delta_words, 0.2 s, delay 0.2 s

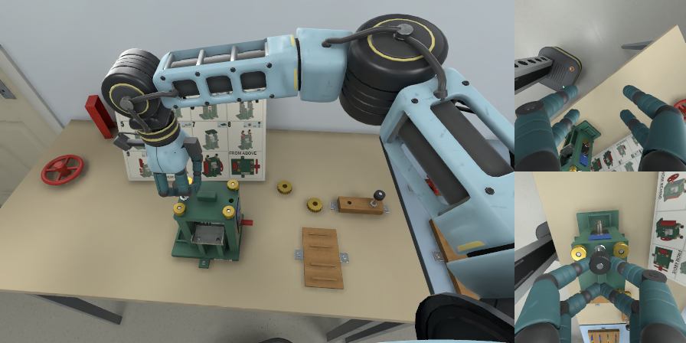R -136 408 291, 9 100 -1, 13 0 99, 17, tips 18 -17 130, 19 16 131, -19 4 126, -19 -5 126. L -459 357 85, 1 100 0, -72 1 70, 56, tips 19 36 131, 19 -36 131, -19 -36 131, -19 36 131. Base. Camera 1485, 0 78 62, 100 0 0

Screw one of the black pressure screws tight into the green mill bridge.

R left 12 near 15 cw 63 close 14t500535479i500452459m500466470r500534471 L right 0 open 1t500500500i500500500m500500500r500501500
